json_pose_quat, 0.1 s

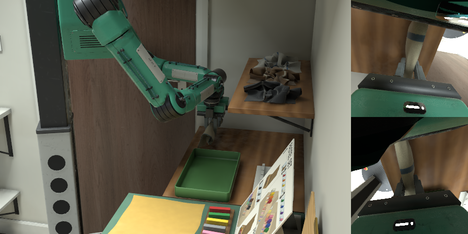R 499 54 874, 0 0 -100, 93 -37 0, 24. L 540 155 866, 0 0 -100, -93 37 0, 24. Base. Camera 114 -1744 1629, 12 93 -35, 99 -13 -1
{"right": {"position": [0.499, 0.054, 0.874], "rotation": [0.001, -0.827, -0.562, -0.001], "gripper": 0.024}, "left": {"position": [0.540, 0.155, 0.866], "rotation": [0.001, 0.563, -0.826, -0.001], "gripper": 0.024}, "base": [0.000, 0.000, 0.000]}

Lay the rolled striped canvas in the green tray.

{"right": {"position": [0.502, 0.055, 0.866], "rotation": [0.000, -0.827, -0.562, 0.002], "gripper": 0.017}, "left": {"position": [0.541, 0.154, 0.864], "rotation": [0.002, 0.563, -0.826, -0.002], "gripper": 0.017}}
